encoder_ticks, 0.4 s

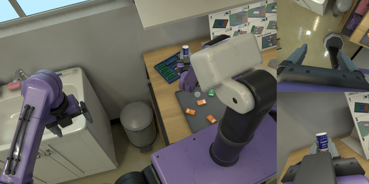R joints 108 -10 5 91 -115 -90 -166, 661 -256 928, 89 -45 -3, -45 -89 0, 31. L joints 159 80 60 120 9 -158 -67, 340 341 1205, 0 0 -100, 0 -100 0, 94. Torso joints 768. Base. Camera -71 197 1827, 56 -12 -82, -39 -91 -14
3280,1939,2105,3079,745,1024,163,31,3852,2954,2732,3411,2153,247,1289,94,768,0,0,2048

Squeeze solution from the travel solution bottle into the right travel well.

3281,1939,2105,3079,745,1024,163,1,3852,2954,2732,3411,2153,247,1289,94,768,0,0,2048
